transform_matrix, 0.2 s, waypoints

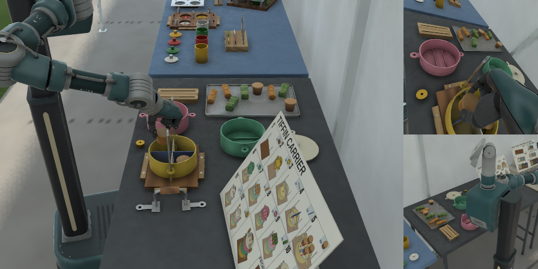R 252 -379 115, -10 14 -98, 86 51 -2, 21, tips 16 22 124, 15 71 125, 6 45 63, -10 43 56, -22 42 51. Base. Camera 110 -1469 867, 19 79 -58, 97 -24 -1
matrix: -0.497 0.862 -0.104 0.252 0.850 0.507 0.139 -0.379 0.172 -0.019 -0.985 0.115; gripper: 0.021; thumb: 0.016 0.022 0.124; index: 0.015 0.071 0.125; middle: 0.006 0.045 0.063; ring: -0.010 0.043 0.056; little: -0.022 0.042 0.051
base: 0.000 0.000 0.000

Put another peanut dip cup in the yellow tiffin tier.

matrix: -0.501 0.859 -0.101 0.253 0.849 0.511 0.136 -0.378 0.168 -0.018 -0.986 0.105; gripper: 0.007; thumb: 0.016 0.034 0.122; index: 0.017 0.059 0.122; middle: 0.006 0.044 0.063; ring: -0.011 0.043 0.056; little: -0.021 0.041 0.051
